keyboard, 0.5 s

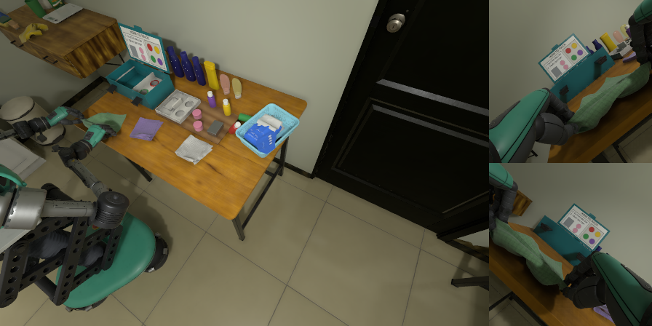R -693 789 662, 16 82 55, 22 -58 79, 0, tips 15 41 124, 22 52 126, 4 49 124, -12 47 122, -28 49 109. L -860 788 760, 38 82 43, -55 57 -61, 0, tips 15 -41 124, 22 -52 126, 3 -47 125, -12 -47 122, -27 -49 109. Base. Camera 1528, -6 86 51, 100 7 0

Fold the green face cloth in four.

R> a1 r4 s1 z30 thumb -4 -45 15 index 2 35 7 middle 0 25 4 ring 0 20 0 little 0 20 0 L> a1 r4 s1 z31 thumb -3 47 16 index 2 -37 8 middle 0 -30 5 ring 0 -20 0 little 1 -19 0
